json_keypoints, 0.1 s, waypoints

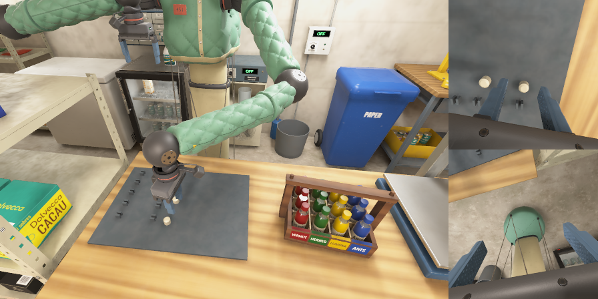R 488 -97 398, 0 0 -100, 0 -100 0, 110. L 899 138 111, -1 0 -100, 100 -8 -1, 44. Base. Camera 1276 359 643, -77 -14 -62, -18 98 -1
{"right": {"points": [488.3, -97.2, 518.1, 488.1, -32.3, 398.0, 488.1, -162.3, 398.1]}, "left": {"points": [899.2, 137.1, 231.1, 930.5, 135.0, 110.9, 866.6, 140.1, 111.3]}, "base": [0.0, 0.0, 0.000]}

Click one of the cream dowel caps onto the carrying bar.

{"right": {"points": [488.0, -98.4, 517.7, 487.9, -33.5, 397.7, 487.9, -163.5, 397.8]}, "left": {"points": [905.8, 97.3, 215.7, 937.6, 94.9, 95.7, 873.7, 100.1, 95.8]}, "base": [-0.3, -0.6, 0.000]}
